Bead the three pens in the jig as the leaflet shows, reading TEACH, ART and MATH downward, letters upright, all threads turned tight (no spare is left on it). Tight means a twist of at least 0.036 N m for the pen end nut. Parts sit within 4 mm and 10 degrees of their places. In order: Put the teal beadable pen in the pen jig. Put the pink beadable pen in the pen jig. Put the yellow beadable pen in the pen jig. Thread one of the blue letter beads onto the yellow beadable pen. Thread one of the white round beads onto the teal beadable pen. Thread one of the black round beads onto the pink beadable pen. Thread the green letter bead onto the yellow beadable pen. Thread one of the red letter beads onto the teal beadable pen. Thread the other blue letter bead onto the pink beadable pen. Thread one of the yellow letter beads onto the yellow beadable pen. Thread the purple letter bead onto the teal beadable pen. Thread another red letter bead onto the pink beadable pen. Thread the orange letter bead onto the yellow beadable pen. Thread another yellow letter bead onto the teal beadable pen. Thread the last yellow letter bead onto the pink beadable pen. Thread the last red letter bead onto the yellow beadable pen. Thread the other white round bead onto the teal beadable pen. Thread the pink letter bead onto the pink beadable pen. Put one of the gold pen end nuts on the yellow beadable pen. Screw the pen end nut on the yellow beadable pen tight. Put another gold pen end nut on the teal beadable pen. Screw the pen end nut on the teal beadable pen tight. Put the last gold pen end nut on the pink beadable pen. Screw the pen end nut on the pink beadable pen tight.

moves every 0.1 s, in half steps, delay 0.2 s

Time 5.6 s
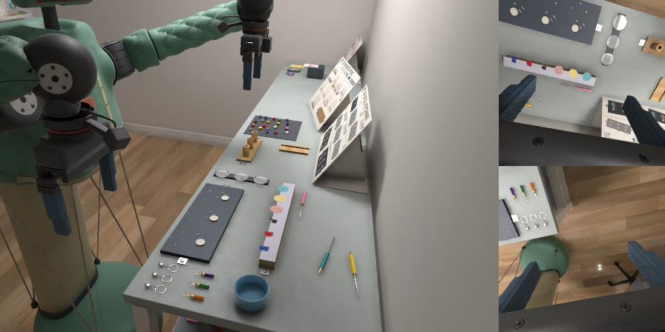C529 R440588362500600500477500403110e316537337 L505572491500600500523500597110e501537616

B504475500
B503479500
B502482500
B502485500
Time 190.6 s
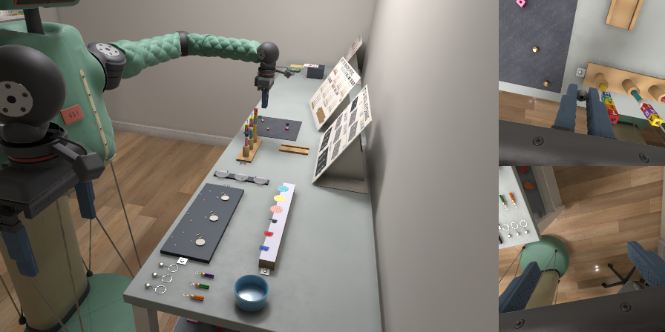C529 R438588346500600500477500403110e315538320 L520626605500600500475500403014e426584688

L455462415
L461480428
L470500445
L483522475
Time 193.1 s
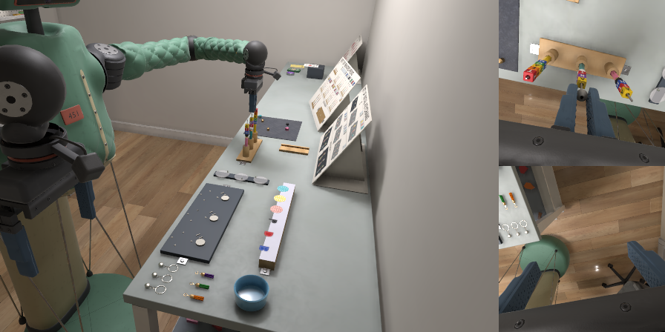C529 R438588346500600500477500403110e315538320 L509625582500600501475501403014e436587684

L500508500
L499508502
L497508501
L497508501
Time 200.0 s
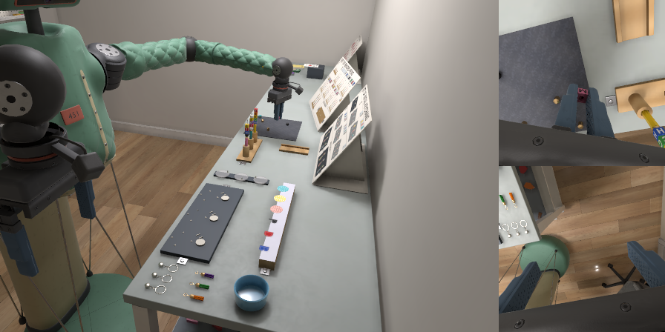C529 R438588346500600500477500403110e315538320 L537644614500600500437500422013e432589685

L448450423500472500500
L446452422500474500500e525498489
L446452422499476502500e530498487
L448452423499476502500
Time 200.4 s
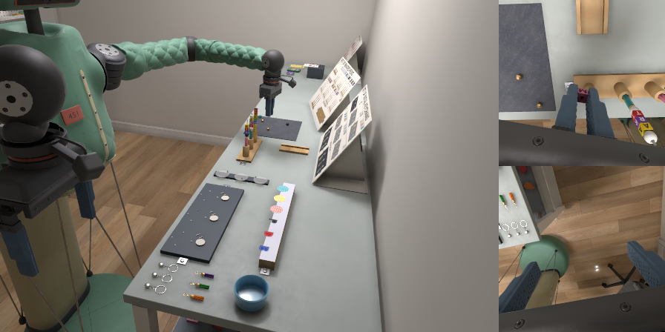C529 R438588346500600500477500403110e315538320 L526633597500600500454500411013e434588685

L446456422499478502500
L446458422500484500500
L446460422500486500500
L451468433499490502500
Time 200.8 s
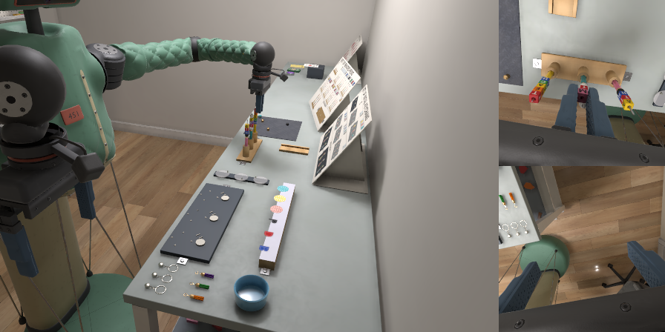C529 R438588346500600500477500403110e315538320 L513623578500600501470501405013e442588680

L460480444
L476500466498498499500
L488516485
L494514498
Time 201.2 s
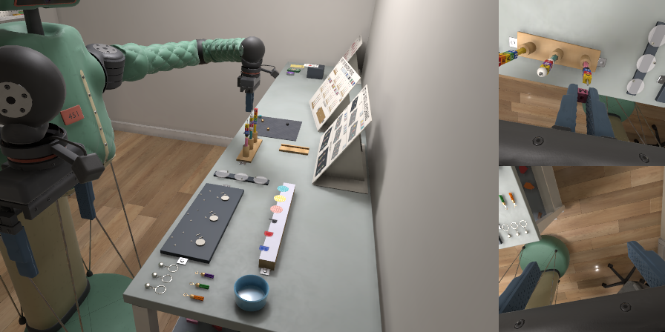C529 R439588346500600500477500403110e315538320 L505619566500600500475500403013e449590676

hold
hold
hold
hold
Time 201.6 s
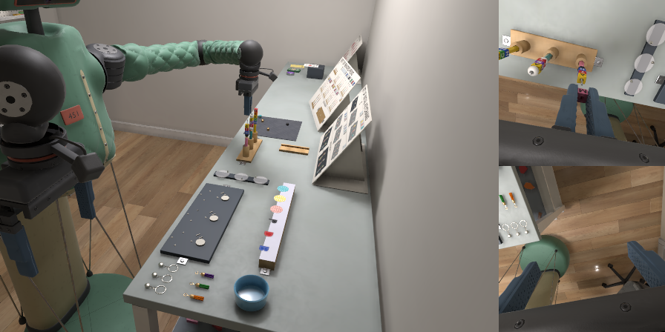C529 R438588346500600500477500403110e315538320 L504621565500600500475500403013e449590676

hold
L499500504
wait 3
L497500501
L497504501
L499508502
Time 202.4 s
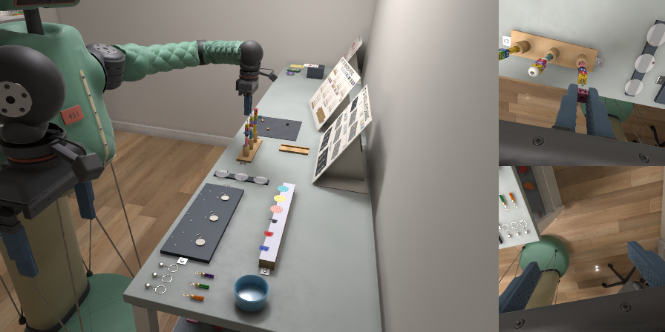C529 R438588346500600500477500403110e315538320 L504621566500600500475500403013e449590676

L499508502
L499508502
L499510502
L497510501
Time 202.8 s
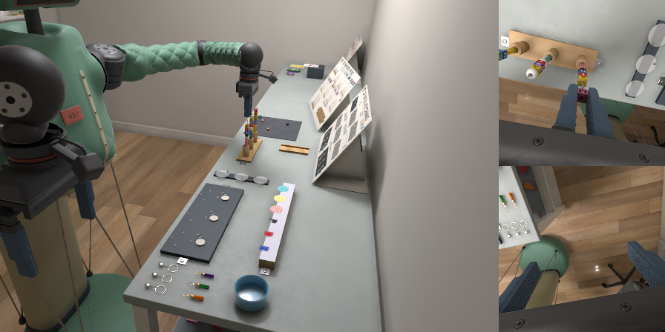C529 R438588346500600500477500403110e315538320 L505624566500600500475500403013e449591677

L497508501
L497508501
L499508502
L499508502
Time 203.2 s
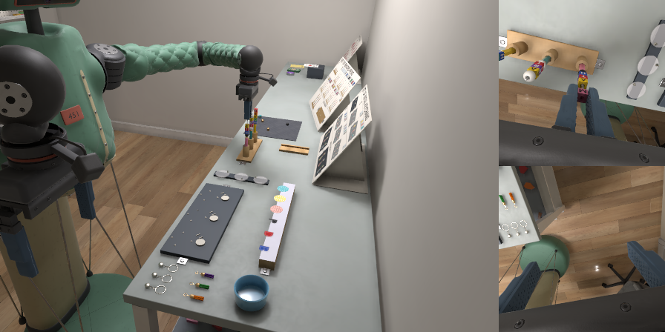C529 R438588346500600500477500403110e315538320 L504626566500600500475500403013e448591677

L497508501
L497508501
L497508501
L499508502
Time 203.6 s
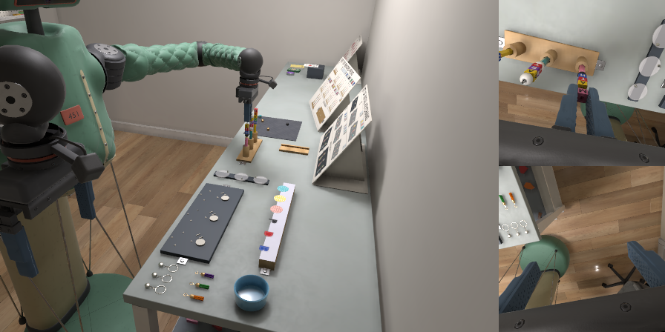C529 R438588346500600500477500403110e315538320 L505628566500600500475500403013e448592677

L499508502e506500496
L497506501e506498496
hold
hold
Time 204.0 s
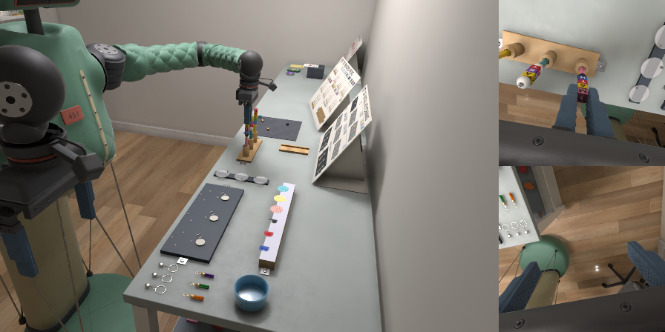C529 R438588346500600500477500403110e315538320 L505630566500600500475500403013e448592677

hold
L499498502500500500510
L499498502500500500509
hold
hold
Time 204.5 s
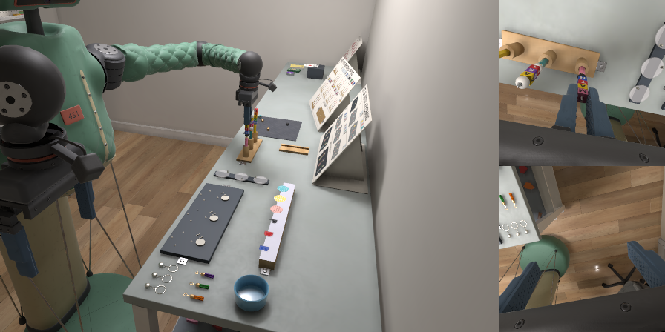C529 R438588346500600500477500403110e315538320 L505631566500600500475500403013e448591677

L497494501
L497478501
L498462506
L500460523
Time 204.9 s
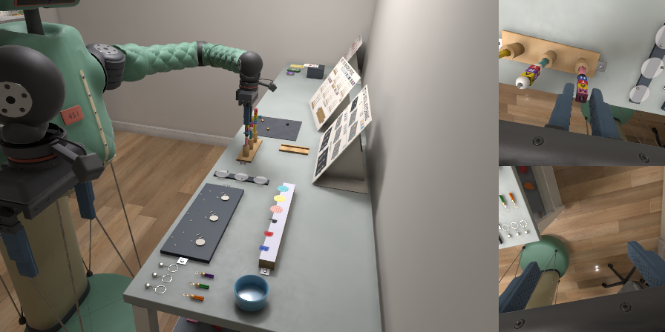C529 R438588346500600500477500403110e315538320 L505630566500600500475500403022e448591677

L502468545499498502500
L503478573499492502500
L506488595500488500500
L505498603500484500500
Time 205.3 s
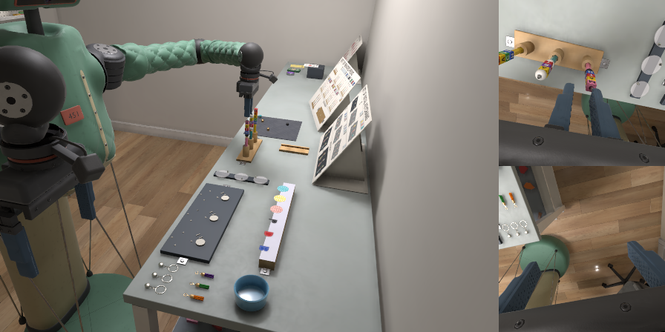C529 R439588346500600500477500403110e315538320 L505623570500600500476500403022e444589679

L507506604500480500500
L508512602500478500500
L508520602502476501500
L506530599503474499500
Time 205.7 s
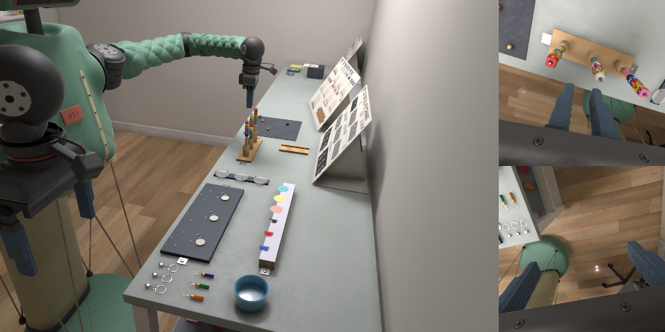C529 R438588346500600500477500403110e315538320 L507622592499600499488499401022e427583688

L504538594501474498500
L503548590500474500500
L503558584500474500500
L504568569501478498500e475498506
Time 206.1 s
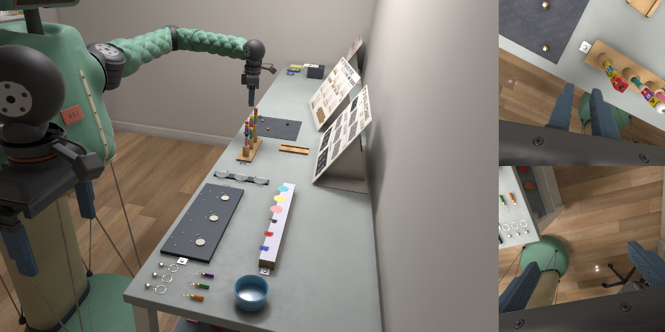C529 R438588346500600500477500403110e315538320 L508629613499600500507500400022e411578693

L502580556501482498500
L501586540501488498500
L499586523502492501500
L501568511
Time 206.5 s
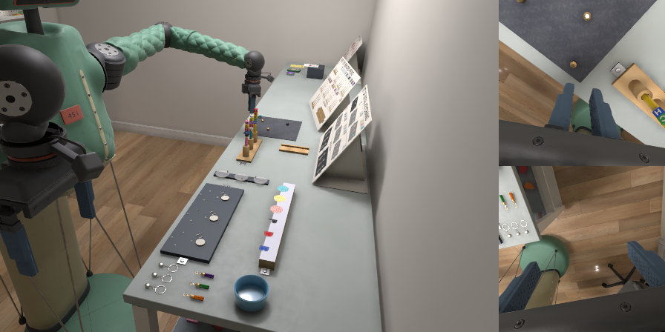C529 R438588346500600500477500403110e315538320 L509647630500600499525500403022e402575695

L499544502500498500500
L496522501
hold
hold
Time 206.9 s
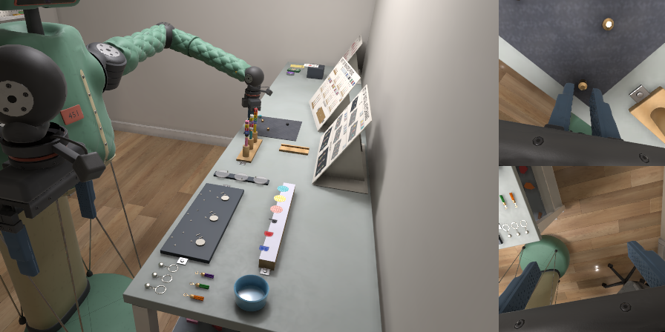C529 R439588346500600500477500403110e315538320 L510660632499600500527500404022e404576694

hold
hold
hold
L499496497
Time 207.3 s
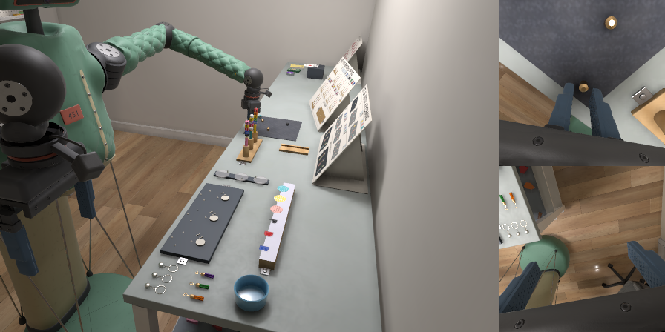C529 R438588346500600500477500403110e315538320 L509661632499600500527500404022e404576694

L499496496
L499496497
hold
hold
L498508499501500498500
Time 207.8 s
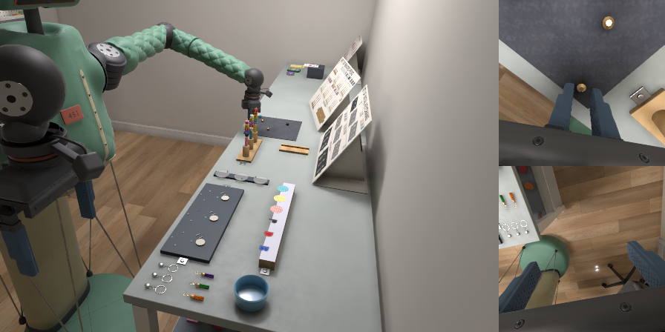C529 R438588346500600500477500403110e315538320 L510661632499600500527500404022e404576694

L497520501
L498522499501500498500
L500520500
hold
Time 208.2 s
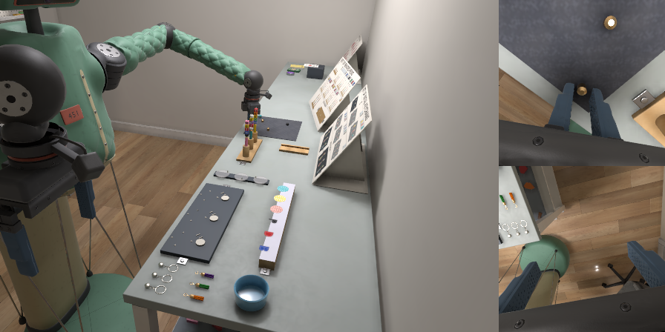C529 R438588346500600500477500403110e315538320 L510664632500600500527500404022e405577694

L498500499500500500487
hold
hold
hold
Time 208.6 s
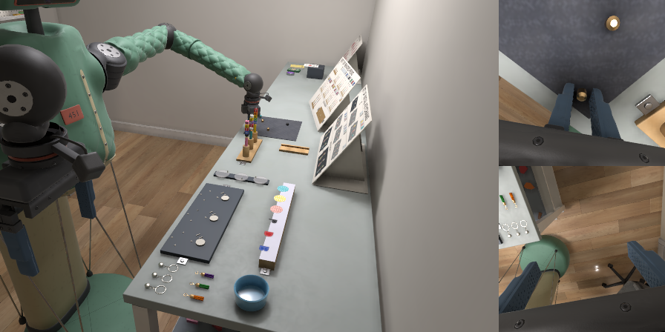C529 R438588346500600500477500403110e315538320 L510666632500600500527500404013e405577694

L498494499
L498478499
L499458497499496497500
L499436483500482500500
L500420468500464500500
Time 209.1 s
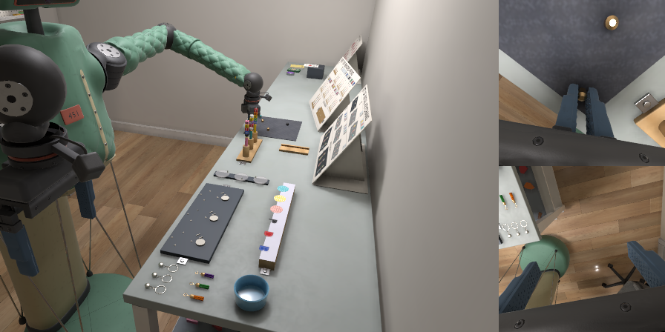C529 R439588346500600500477500403110e315538320 L510663632500600500528500404012e404576694

L501422460500446500500
L502428458500432500500
L503438461499428502500
L502444463500428500500
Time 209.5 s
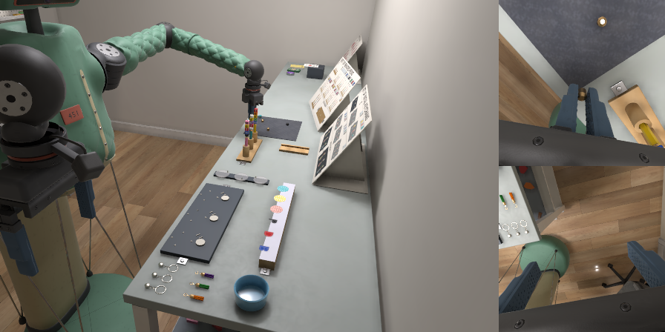C529 R438588346500600500477500403110e315538320 L510650626501600500551500414012e405576694

L502446465500428500500
L502446465498428499500
L501446460498426499500
L502446458500426500500
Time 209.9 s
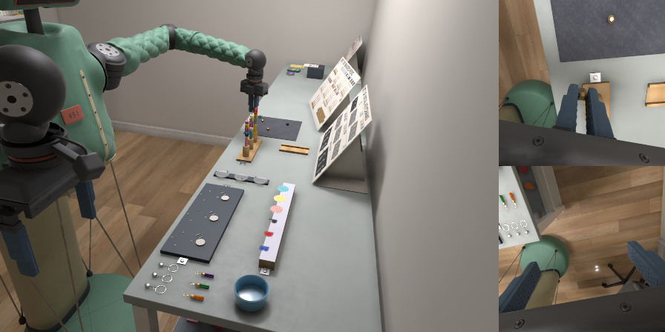C529 R439588346500600500477500403110e315538320 L511637618501600501588500452012e410578693

L503442453500430500500
L503438448500436500500
L502446450500454500500
L502462458500474500500
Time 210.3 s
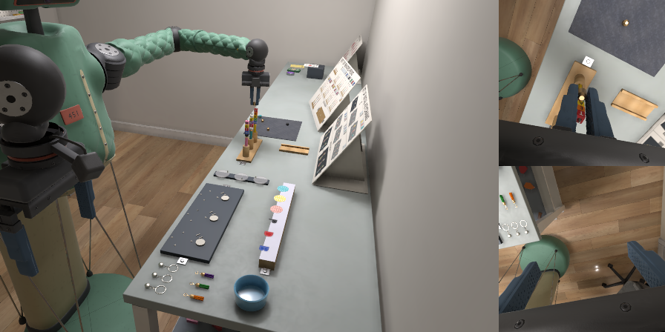C529 R438588346500600500477500403110e315538320 L512626609501600500600499504012e417580691

L501488473
L499512489498496499500
L497514497
hold
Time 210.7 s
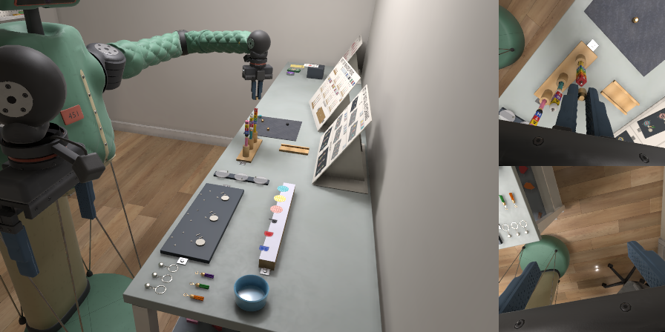C529 R439588346500600500477500403110e315538320 L513619600501600501596499527012e425583689

hold
hold
L500498500
L500502500
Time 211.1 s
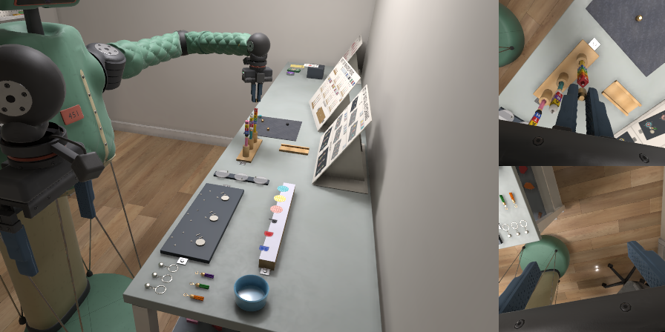C529 R438588346500600500477500403110e315538320 L513620600501600500596499528012e425583689

L499506502499500502500
L499508502
L499508502
L500508500
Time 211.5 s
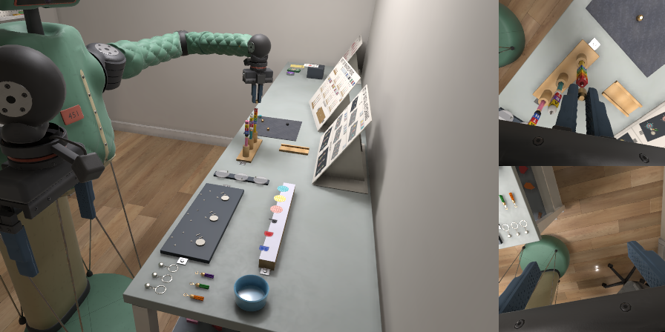C529 R438588346500600500477500403110e315538320 L513622600500600500596500528012e425583688

L498506499
L498506499
L497508501
L497508501
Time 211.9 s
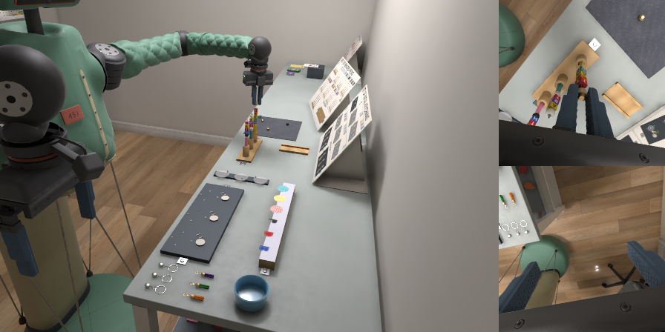C529 R438588346500600500477500403110e315538320 L513624600500600500596500528012e425583688

L497506501
L498506499
L498506499
L498504499
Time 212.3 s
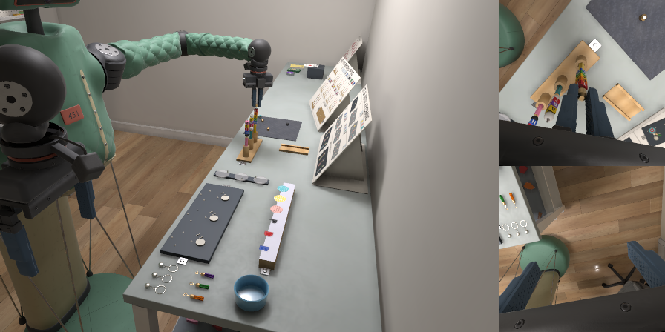C529 R438588346500600500477500403110e315538320 L513626600500600500596500528012e424583689

L497504501
hold
L498498499
hold
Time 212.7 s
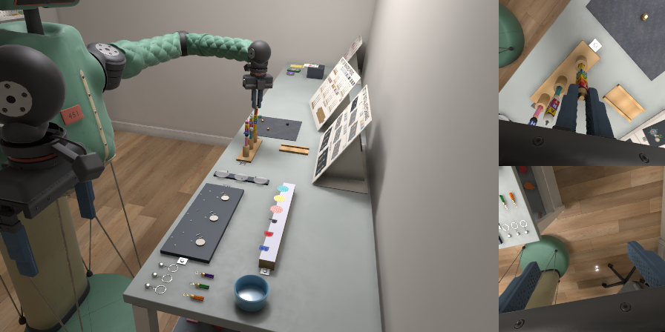C529 R438588346500600500477500403110e315538320 L513627600500600500596500528012e424583689

L499498502
hold
hold
hold
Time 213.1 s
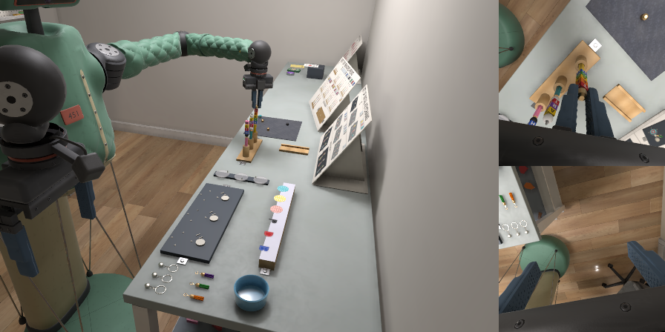C529 R439588346500600500477500403110e315538320 L514627600500600500596500528012e425584689

L496498501
L496498501500508500500
L496498501500546500500
L497498501500588500500
L498498499500606500500
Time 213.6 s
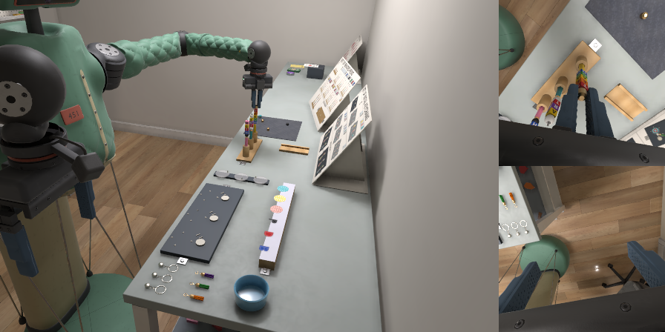C529 R438588346500600500477500403110e315538320 L513627600500600500598500521012e424583689

L498498499500610500500
L497498501500612500500
L497498501500612500500
L497498501500612500500
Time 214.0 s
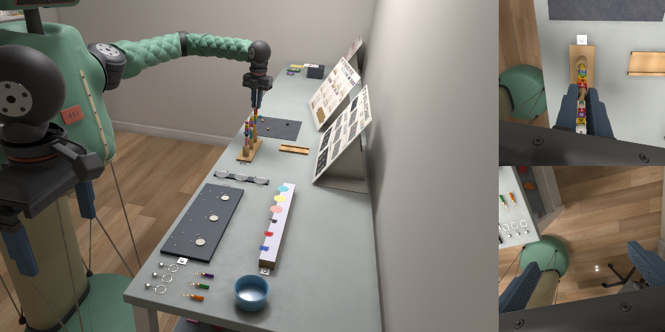C529 R438588346500600500477500403110e315538320 L513627600499600500584500446012e425584689

L498498499500610500500
L498498499500612500500
L497498501498610499500
L497498501498610499500
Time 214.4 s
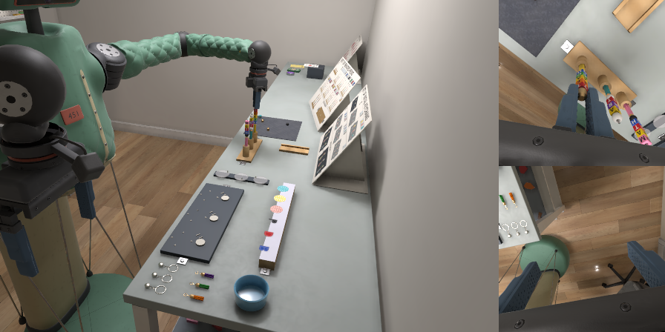C529 R438588346500600500477500403110e315538320 L513627600499600500505500400012e425584688

L497498501500612500500
L498498499500610500500
L498498499498612499500
L497498501498610499500
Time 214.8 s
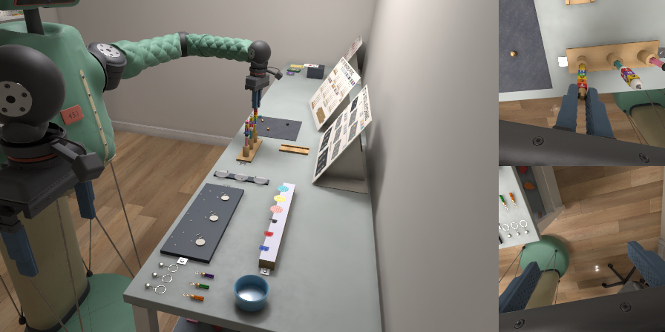C529 R438588346500600500477500403110e315538320 L513627600499600500437500422012e425584689

L497498501500610500500
L498498499500610500500e509500499
L498498499500610500500
L497498501498612499500
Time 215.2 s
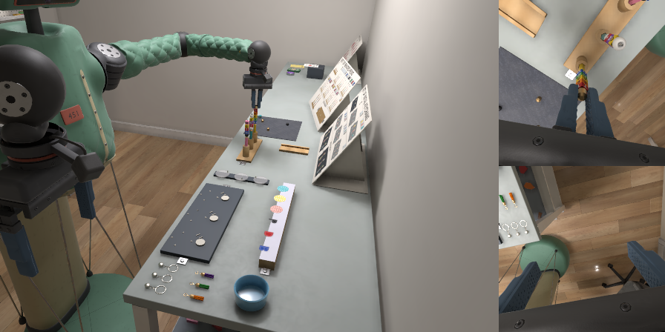C529 R438588346500600500477500403110e315538320 L513627600500600500400500504012e425584689

L497498501498612499500
L497496501500610500500
L498496499500612500500
L500498500500610500500
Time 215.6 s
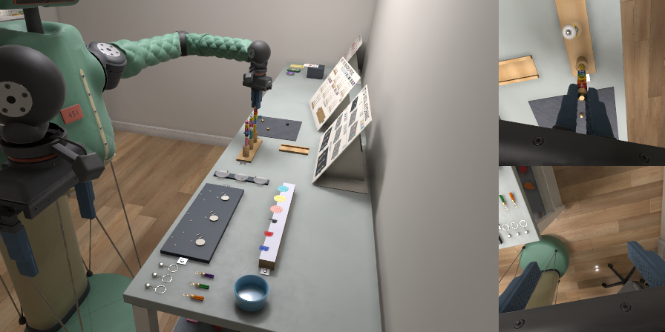C529 R438588346500600500477500403110e315538320 L513627600500600500437500577012e424584689

L499498502500612500500
L497498501500610500500
L497498501500602500510
L498498499500564500507
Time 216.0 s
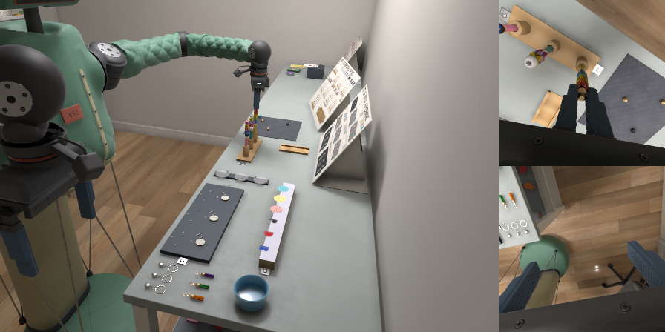C529 R438588346500600500477500403110e315538320 L513627600499600500515500599012e425584689

L498496499500526500500
hold
L497498501501492498500
L497498501501452498500
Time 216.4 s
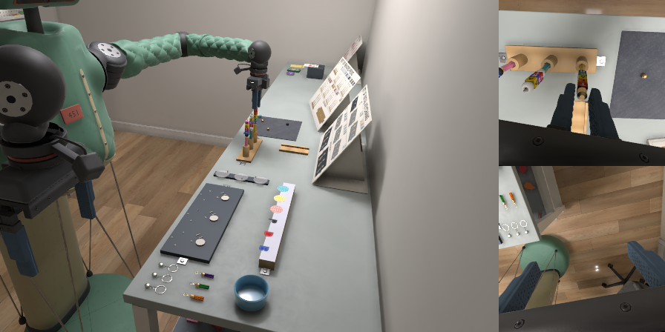C529 R438588346500600500477500403110e315538320 L513627600499600500543500590019e425584688

L497498501500412500500
L498498499500392500500
L498498499500390500500
L497498501500388500500
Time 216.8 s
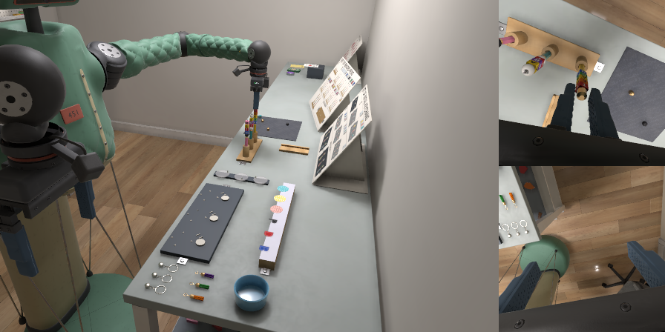C529 R438588346500600500477500403110e315538320 L513627600500600500490500600019e425584688

Re508498501 L497498501500388500500e505498498
L498496499500390500500
L498494499500376500500
L497496501500376500500
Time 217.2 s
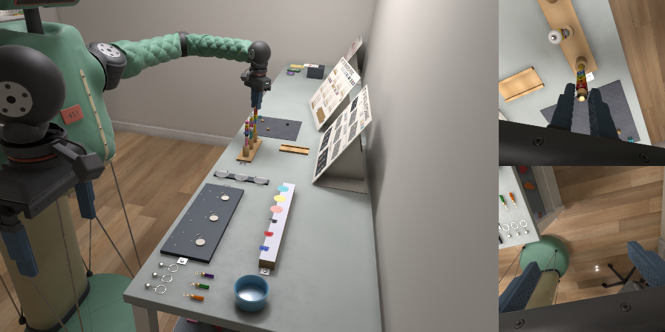C529 R438588346500600500477500403110e315538320 L513627600499600500422500563019e425584689

L497498501500388500500
L497498501500388500500
L497498501500390500500
L498498499502388501500
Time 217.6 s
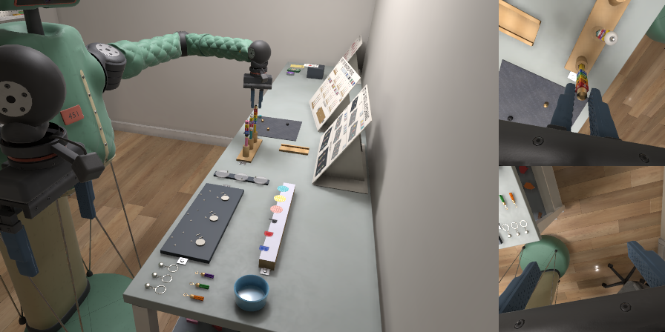C529 R438588346500600500477500403110e315538320 L513627600499600500402499479019e424584689

L498496499502390501500
L498498499501388498500
L497498501501390498500
L497498501500392500500
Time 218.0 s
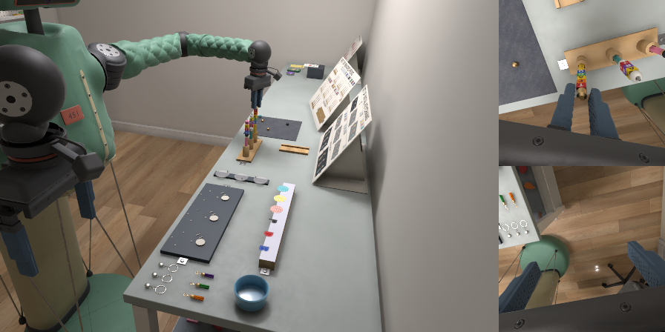C529 R438588346500600500477500403110e315538320 L513627600499600500442500419019e425584688

L497496501500390500500
L498496499500388500500
L498498499500388500500
L497498501500390500500
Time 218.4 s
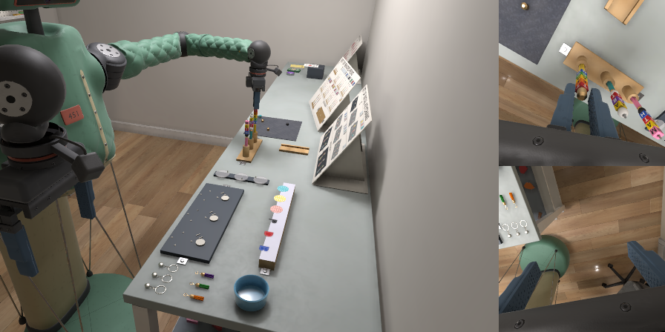C529 R438588346500600500477500403110e315538320 L513627600500600500521500402019e424584689

L497498501500390500500e511500498
L498498499500390500500
L498496499500390500500
L497498501500390500500
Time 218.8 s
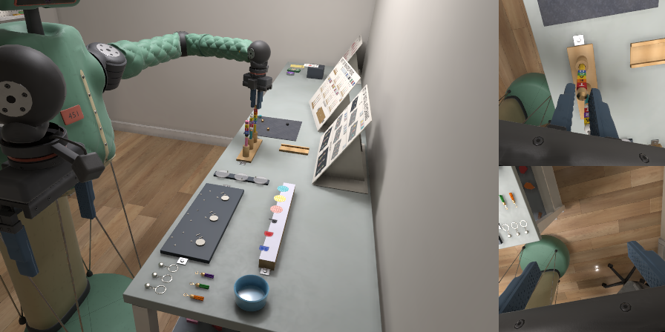C529 R438588346500600500477500403110e315538320 L513627600500600500587500450019e424584689

L497498501500398500500
L497498501500436500500
L497498501500476500500
hold
